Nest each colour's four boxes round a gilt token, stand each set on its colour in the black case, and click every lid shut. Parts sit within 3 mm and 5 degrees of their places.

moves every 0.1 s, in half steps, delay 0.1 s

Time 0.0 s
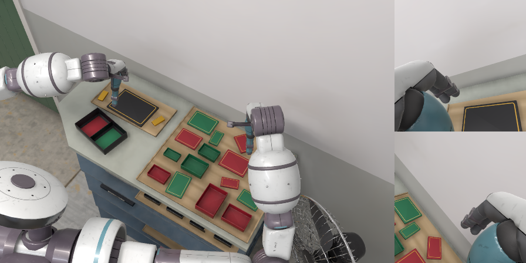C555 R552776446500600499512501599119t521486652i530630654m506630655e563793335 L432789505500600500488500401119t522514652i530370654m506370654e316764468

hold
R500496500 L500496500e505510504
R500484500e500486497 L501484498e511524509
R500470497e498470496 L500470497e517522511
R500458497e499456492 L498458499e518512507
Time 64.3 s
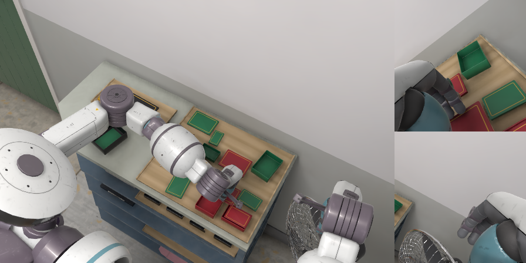C555 R592740357500600499560501580076t522510653i530607655m506606655e541746247 L539829413497600502449500414049t521477653i530410654m506406655e442772464

L530500437e546502452
L521500457
L511498481
L504500495
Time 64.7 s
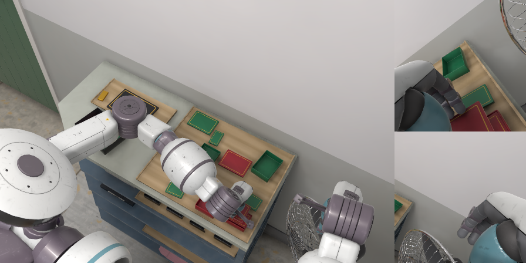C555 R593740357500600499560500580076t522510653i530607655m506606655e541746247 L546829400498600502449501414049t521477653i530410654m506406655e449773456

L500500500
hold
L501502498
L508518494
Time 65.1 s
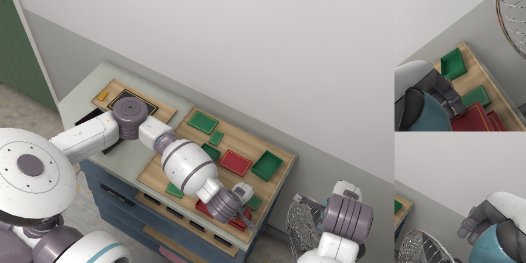C555 R592740357500600500560500580076t522510653i530607655m506606655e541746247 L546829400498600502449501414049t521477653i530410654m506406655e449773456

L513534490
L512538492
L508534497
L501530498
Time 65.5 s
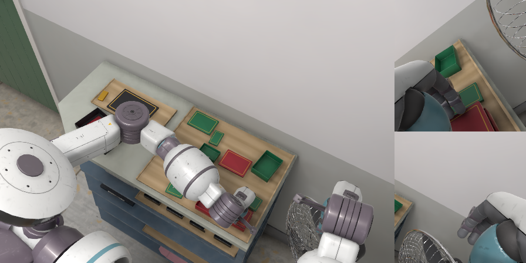C555 R593740357500600500560500580076t522510653i530607655m506606655e541746247 L548835399498600502449501414049t521477653i530410654m506406655e451777453

L500526500500500500500e503504497
L500524500e501504498
L500524500
L500534500
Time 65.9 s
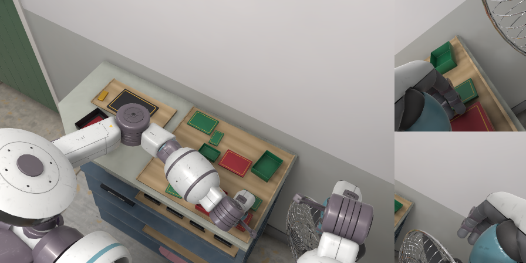C555 R592739357500600500560500580076t522510653i530607655m506606655e541746247 L548839398498600502449501414049t520477653i530410654m506406655e451778453

L500542503
L499542502
hold
L502532501
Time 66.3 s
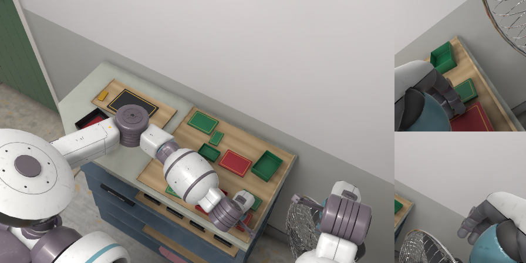C555 R591739356500600500560500580076t522510653i530607655m506606655e541747247 L548840398499600502449502414049t520477652i530409654m506405654e451779453

L502522501
L500514503
L500508503
L500504500
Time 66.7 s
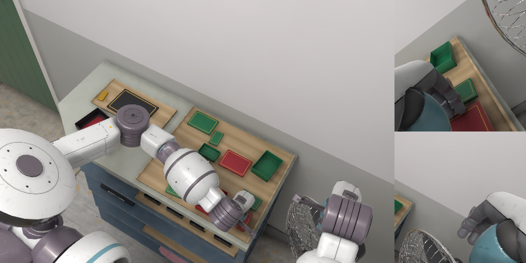C555 R592740357500600500560500580076t522510653i530607655m506606655e541746247 L548840398499600502449501414049t520477652i530410654m506406655e451779453

L500502500
L500496500
L500488500
L502470501e502476501
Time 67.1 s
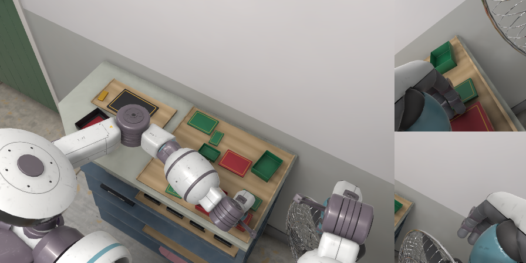C555 R593740357500600500560500580076t522510653i530607655m506606655e541746247 L548838398498600502449501414049t520477653i530410654m506406655e451779453

L500454500
L498452499
L498460499
L502474501
